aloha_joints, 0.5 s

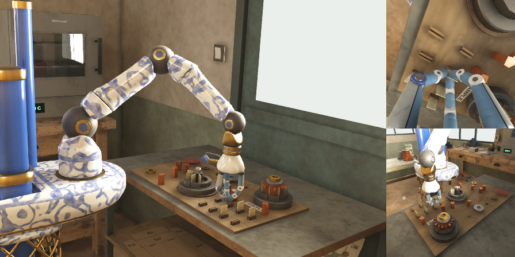R joints 11 47 -41 96 38 52 -68, 439 -318 49, 0 1 -100, 100 0 0, 3, tips 0 -16 147, 6 2 145, -6 2 145. Torso joints 531. Base. Camera -486 -1284 583, 60 76 -23, 79 -61 5
[0.200, 0.826, -0.719, 1.674, 0.670, 0.908, -1.191, 0.02, 0.000, -0.016, 0.147, 0.006, 0.002, 0.145, -0.006, 0.002, 0.145, 0.531, 0.000, 0.000, 0.000]

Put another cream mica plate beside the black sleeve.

[0.118, 0.771, -0.804, 1.698, 0.670, 0.964, -1.087, 0.06, 0.000, -0.014, 0.147, -0.011, -0.001, 0.135, 0.012, -0.001, 0.135, 0.531, 0.000, 0.000, 0.000]
